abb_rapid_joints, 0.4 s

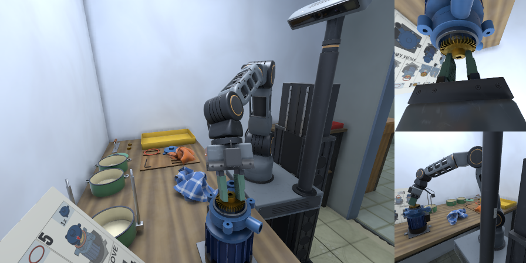R joints -45 10 99 22 49 132, 371 384 204, 7 48 -88, -99 16 1, 23. Torso joints 377. Base. Camera 510 679 445, -21 -93 -30, -97 23 -2
MoveAbsJ [-44.7,9.6,99.3,22.4,49.5,132.5], vmax, fine, tool0;
g_MoveTo 23.4;
Set_torso [377.1];
Set_base [0.0,0.0,0.0];

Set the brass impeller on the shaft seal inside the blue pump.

MoveAbsJ [-44.7,9.9,99.8,22.6,48.7,132.0], vmax, fine, tool0;
g_MoveTo 17.5;
Set_base [-0.1,0.0,0.0];
